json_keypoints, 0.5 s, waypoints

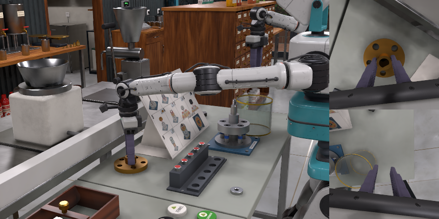R 361 -334 247, 0 0 -100, -26 -97 0, 35. L 628 358 34, -1 0 -100, 62 -79 -1, 40. Base. Camera -76 1468 614, 43 -85 -29, -89 -45 -2
{"right": {"points": [361.0, -334.4, 367.0, 368.0, -307.5, 247.1, 353.8, -360.8, 247.0]}, "left": {"points": [628.5, 357.3, 153.7, 646.2, 334.0, 33.5, 609.3, 381.1, 33.9]}, "base": [0.0, 0.0, 0.000]}

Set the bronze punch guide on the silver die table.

{"right": {"points": [359.4, -335.3, 367.4, 366.6, -308.3, 247.5, 352.4, -361.6, 247.3]}, "left": {"points": [600.3, 342.8, 261.9, 605.8, 335.2, 141.9, 595.5, 352.3, 142.0]}}
